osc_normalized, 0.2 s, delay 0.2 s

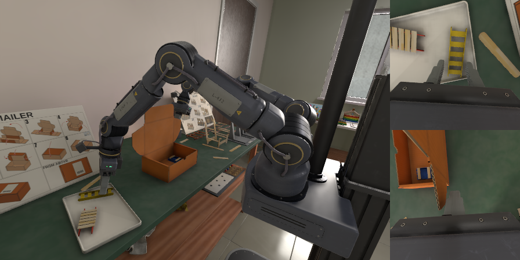R 632 -86 156, 0 43 -90, 100 0 0, 0. L 585 382 38, 11 17 -98, 84 -54 0, 45. Base. Camera 31 728 461, 48 -82 -30, -85 -53 9

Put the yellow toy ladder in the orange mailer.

[0.000, 0.000, 0.000, 0.000, 0.000, 0.000, 0.99, 0.005, 0.006, -0.029, 0.000, 0.000, 0.000, 0.19, 0.000, 0.000, 0.000]
